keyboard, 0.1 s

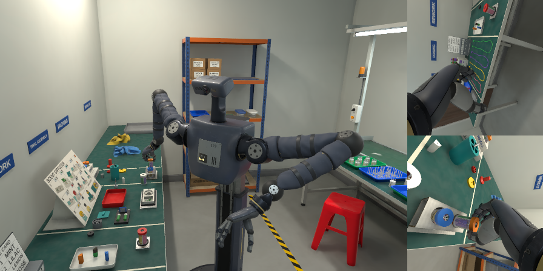R -365 717 1780, 14 88 46, -98 5 21, 34, tips 16 23 124, 21 72 125, 3 72 125, -12 67 121, -28 69 109. L 115 604 751, -14 83 -54, 97 1 -24, 76, tips 15 -1 124, 21 -92 126, 4 -92 126, -13 -93 122, -27 -91 109. Base. Camera 1620, 0 29 96, 100 -2 0

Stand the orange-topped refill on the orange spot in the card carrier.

R> f3 w1 x15
